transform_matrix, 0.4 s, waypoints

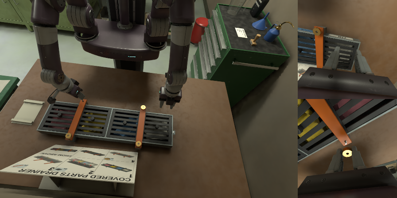R 358 -185 112, -23 9 -97, -35 -94 0, 27. L 383 278 156, 0 0 -100, 0 100 0, 42. Base. Camera 770 166 812, -53 3 -85, -8 99 8
right matrix: 0.907 -0.351 -0.232 0.358 -0.340 -0.936 0.086 -0.185 -0.248 0.001 -0.969 0.112; gripper: 0.027
left matrix: -1.000 -0.001 0.000 0.383 -0.001 1.000 0.000 0.278 0.000 0.000 -1.000 0.156; gripper: 0.042
base: 0.000 0.000 0.000

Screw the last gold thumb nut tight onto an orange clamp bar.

right matrix: 0.907 -0.352 -0.232 0.359 -0.342 -0.936 0.087 -0.183 -0.247 0.001 -0.969 0.100; gripper: 0.017
left matrix: -1.000 -0.001 0.001 0.383 -0.001 1.000 0.000 0.278 -0.001 0.000 -1.000 0.156
